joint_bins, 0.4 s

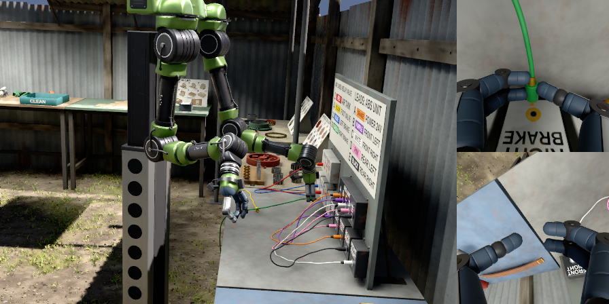R joints 26 -16 123 -35 -82 -103, 371 -419 191, 26 -5 -96, 18 98 0, 25, tips 0 -21 130, 12 20 131, -12 20 131. L joints -4 11 72 -40 -85 -73, 552 264 52, 15 1 -99, -11 99 -1, 7, tips 0 12 127, 12 -11 130, -12 -12 130. Torso joints 821. Base. Camera 680 -1820 766, -23 94 -24, 97 25 5

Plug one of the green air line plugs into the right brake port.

128 129 127 128 128 128 49 128 128 128 128 128 128 128 128 128 128 129 126 127 128 129 0 128 128 128 128 128 128 128 128 128 128 128 128 128
